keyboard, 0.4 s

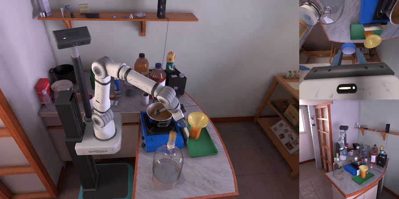R 208 737 716, 49 87 9, -19 0 98, 42. Base. Camera 2037, 2 63 77, 100 -4 0

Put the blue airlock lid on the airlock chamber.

> a50 r48 s31 e9 x10
